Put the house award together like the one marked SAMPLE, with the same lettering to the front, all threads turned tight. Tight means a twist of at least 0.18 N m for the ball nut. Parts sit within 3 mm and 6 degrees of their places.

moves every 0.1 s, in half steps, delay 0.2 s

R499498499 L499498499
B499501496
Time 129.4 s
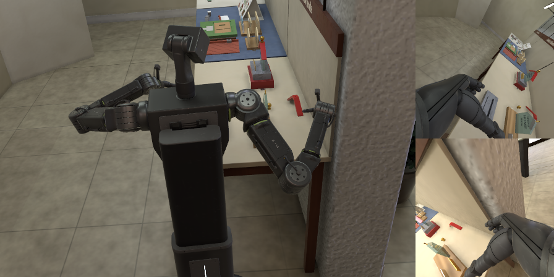C534 R594734635456547576589530533081t513490603i518589604m503590605r489590602l476588586e556737534 L449724692586537535550456425081t513510603i518411604m503411605r489410602l476412586e359720628

B497505484
B495511469
B493516455
B491520444
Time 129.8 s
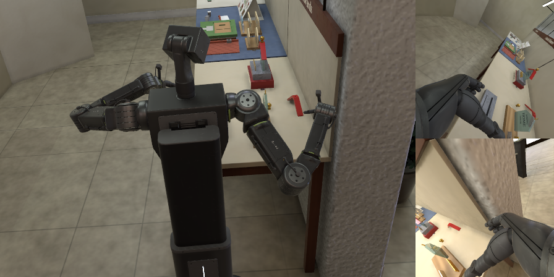C534 R595734631458547578590530530081t513490603i518589604m503590605r489590602l476588586e554736532 L452724692587537532547456424081t513510603i518411604m503411605r489410602l476412586e359720629

B489523435
L497500497 B489525430
R499500499 B489526428
B489525431
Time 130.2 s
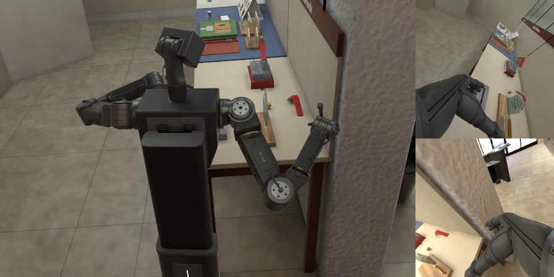C534 R594734603472547584594530514081t513490603i518589604m503590605r489590602l476588586e539736515 L465724689591537517533456417081t513510603i518411604m503411605r489410602l476412586e362720642

B490522437
B492518447
B493514459
B495509474
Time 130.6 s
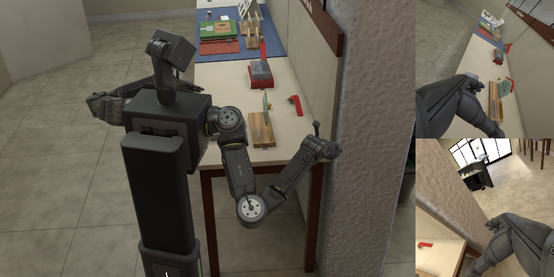C534 R588733573490547588595530495081t513490603i518589604m503590605r489590602l476588586e516737497 L478724682593537498516456412081t513510603i518411604m503411605r489410602l476412586e369720658

B498504488
B501498490
B504492479
B506487463
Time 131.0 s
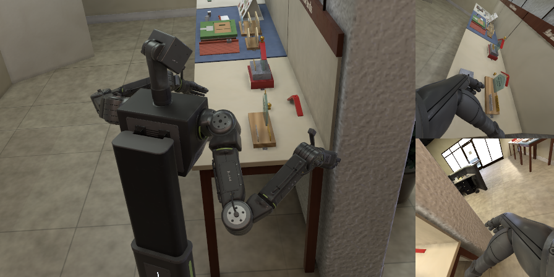C534 R585733563496547588595530489081t513490603i518589604m503590605r489590602l476588586e506737491 L483724680593537492510456411081t513510603i518411604m503411605r489410602l476412586e373720664

B508482450
B510478439
B511476432
B510475429
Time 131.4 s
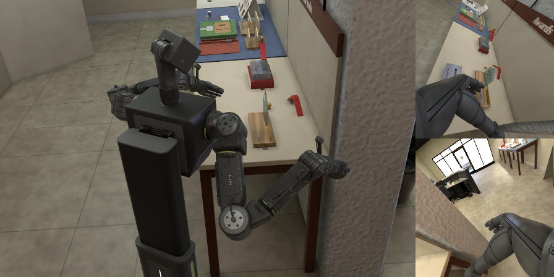C534 R591733547506547588593530477081t513490603i518589604m503590605r489590602l476588586e504737485 L504724675591537481499456410081t513510603i518411604m503411605r489410602l476412586e390720671

B510475429
B510477433
B509480442
B507484454
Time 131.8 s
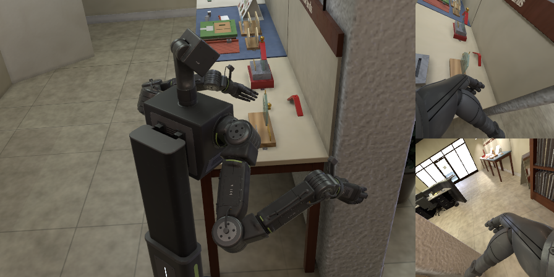C534 R597734519522547585587530460081t513490603i518589604m503590605r489590602l476588586e499737474 L535724661586537464482456412081t513510603i518411604m503411605r489410602l476412586e425720679

B505489467
B503494483
hold
hold
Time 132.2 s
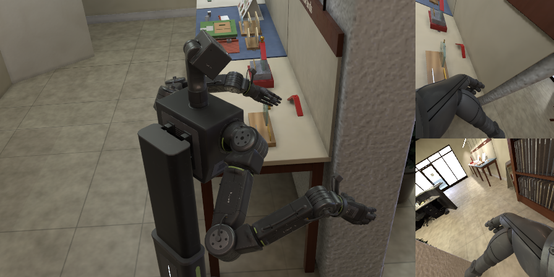C534 R598734496535547581580530448081t513490603i518589604m503590605r489590602l476588586e493737467 L558724646579537452469456416081t513510603i518411604m503411605r489410602l476412586e450720681

hold
hold
hold
R500500497
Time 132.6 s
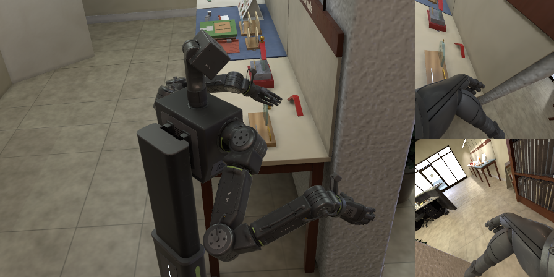C534 R597734497535547581580530448081t513490603i518589604m503590605r489590602l476588586e493737467 L557724646579537452469456416081t513510603i518411604m503411605r489410602l476412586e452720681

hold
hold
hold
hold
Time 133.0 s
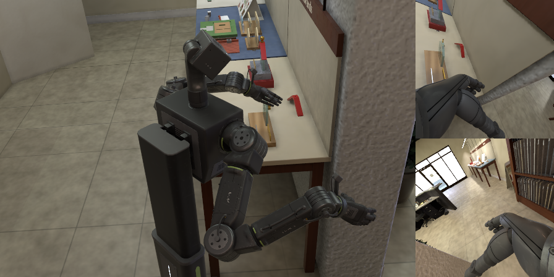C534 R597734496535547581580530448081t513490603i518589604m503590605r489590602l476588586e493737467 L557724646579537452469456416081t513510603i518411604m503411605r489410602l476412586e452720681

Li501500500r500509501l500502501
Lm501500500r500536496l502520506
Li502500500m502500500r502554473l505545497
Lr502546457l506553474
Lr502523461l504535460
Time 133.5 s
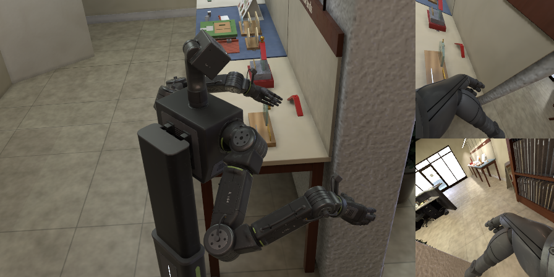C534 R597734496535547581580530448081t513490603i518589604m503590605r489590602l476588586e493737467 L557724646579537452469456416081t513510603i518411604m503411605r489421603l477417588e452720681

Lr501504479
Ll500499486
Li500501500r500499495l500499496
L498504504504502502500t500494501i500509501m500506500l500500498
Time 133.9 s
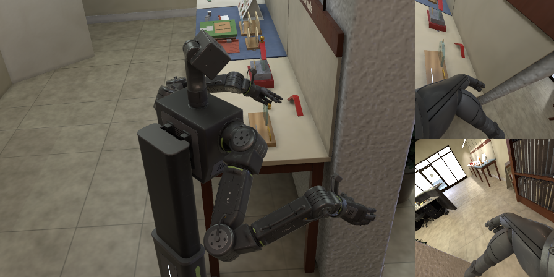C534 R597734496535547581580530448081t513490603i518589604m503590605r489590602l476588586e493737467 L557724646579537452469456416081t513511603i520411604m505411605r491467560l482468555e452720681

L498512510510506504500t500489501i500514501m500512500
L498520518520512509500t500489501i500514501m500512500
L499526525525516512500t500487500i500512500m500512500
L501536533532522516500t500488500i500511500m500512500
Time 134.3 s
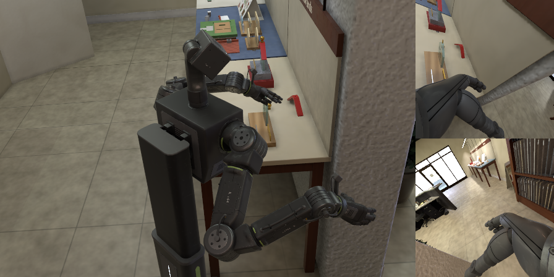C534 R597734496535547581580530448081t513490603i518589604m503590605r489590602l476588586e493737467 L557725647578539451468458415075t513505604i520419605m505416605r491466556l482467551e452720681

L500546538541526519500t500487500i500511500m500512500
L500554547549530522500t500487500i500512500m500512500
L500558550552532525500t500489500i500511500m500512500
L500560552553534527500t500490500i500506500m500507500
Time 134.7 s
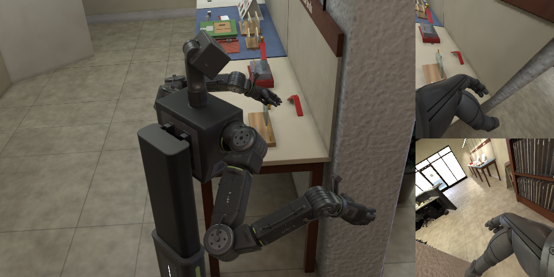C534 R597734496535547581580530448081t513490603i518589604m503590605r489590602l476588586e493737467 L557731652568554451461470413046t513491605i520434606m505431605r491466555l482467550e451718682

L502560551553534527500t500497500i500503500m500505500
L500562550555534525500t500497500m500503500e514486503
L502562548555534525500t500497499i500503499m500503499
L502562548555534525500t501487497i499507498m500507498r500500498l501500498
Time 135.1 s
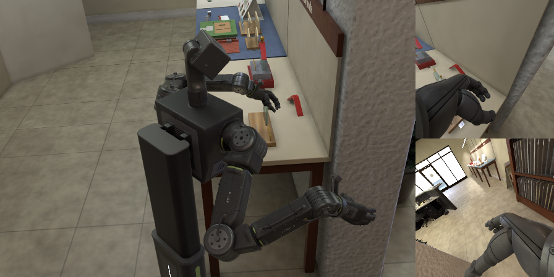C534 R597734496535547581580530448081t513490603i518589604m503590605r489590602l476588586e493737467 L557743661549577460447490416024t513479605i520443606m505442605r491466555l482467550e451716682

L500562547555534525500t500497499i500502499m500502499r500501500l501500500
L500562547555536525500t501491498i500504499m500504499r500500499l500500498
L500564547555534525500t499505501i501496501m500497501r500500501l500500501
L500566547555534525500
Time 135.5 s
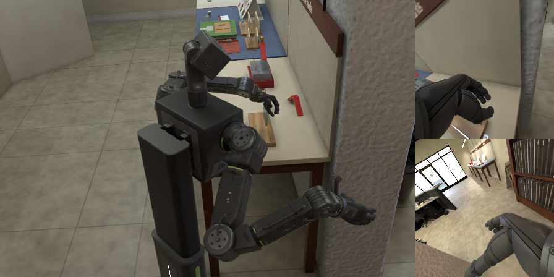C534 R597734496535547581580530448081t513490603i518589604m503590605r489590602l476588586e493737467 L557754670529593480431506428011t513472603i519449604m505447604r492466554l482467549e455714683

L500566544555534525500t499506502e527502496
L499566545555534525500
L499566545555534525500
L499566545555534525500
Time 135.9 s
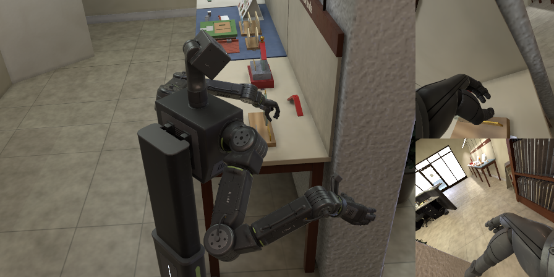C534 R597734496535547581580530448081t513490603i518589604m503590605r489590602l476588586e493737467 L557766680512599507416514448018t512476604i520445605m505445605r492466555l482467550e459715682

L499568545555534525500
L497568544555534525500
L497566544552534525500
L498558538546530522500e524518488
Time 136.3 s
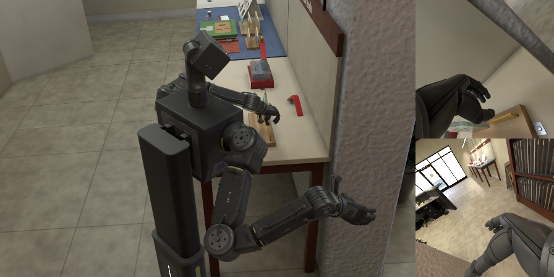C534 R597734496535547581580530448081t513490603i518589604m503590605r489590602l476588586e493737467 L557778689501593537405513471020t512477605i520445605m505444605r492466555l482467550e463717681

L496550531539524518500e523514489
L498540524529520513500
L497530520524516511500
L497520514517510506500
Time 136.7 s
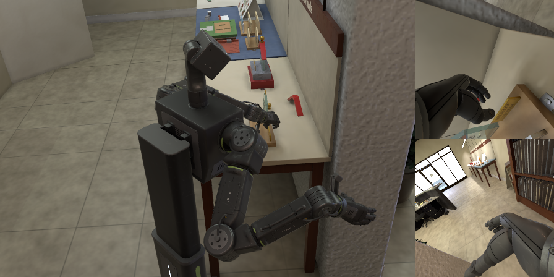C534 R597734496535547581580530448081t513490603i518589604m503590605r489590602l476588586e493737467 L557788697498579562400504492020t512477605i520445605m505444605r492466555l482467550e468720679

L496510507510506504500
L497502503504502502500
hold
hold
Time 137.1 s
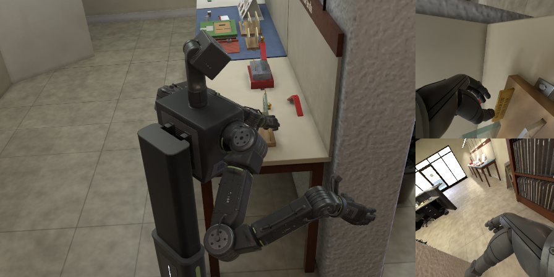C534 R597734496535547581580530448081t513490603i518589604m503590605r489590602l476588586e493737467 L556792700499571570400500499020t512477605i520445605m505444605r492466555l482467550e469722678

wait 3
L496498498
hold
hold
L497498500
hold
hold
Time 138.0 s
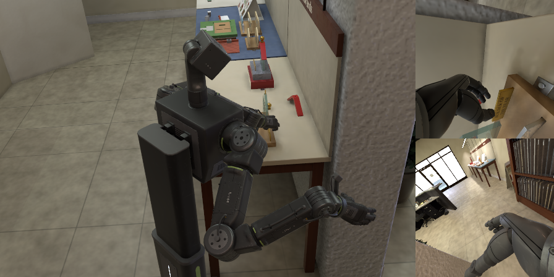C534 R597734496535547581580530448081t513490603i518589604m503590605r489590602l476588586e493737467 L556792700499571571400499500020t512477605i520445605m505444605r492466555l482467550e469722678

L498508507
L498518516
L498530521
L498534524t500496500i500502500m500502500
L498532521t500494500i500504500m500504500
L498524518t500494500i500505500m500504500
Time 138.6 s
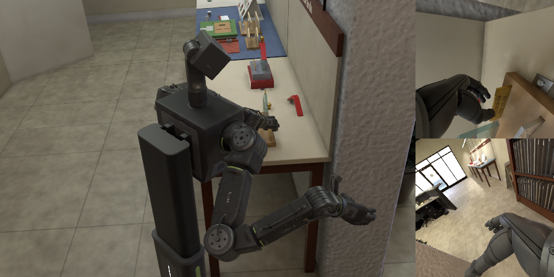C534 R597734496535547581580530448081t513490603i518589604m503590605r489590602l476588586e493737467 L556794701499571571400499499020t512477605i520445605m505444605r492466555l482467550e470723677

L497516511t500494500i500505500m500504500
Lt500495500i500505500m500504500
Lt500495500i500505500m500504500
Lt500494500i500505500m500505500
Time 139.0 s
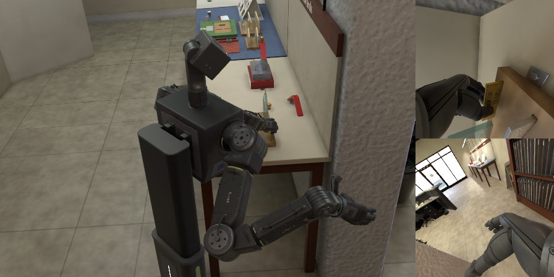C534 R597734496535547581580530448081t513490603i518589604m503590605r489590602l476588586e493737467 L556800705499571571400499499009t512471605i520449605m505448605r492466555l482467550e471726675

Li500505500m500505500
Lt500499499i499500500m500505500
Lt501493498i499503499m500501499
L497496500t501488496i498504498m500502498r500500498l500500498
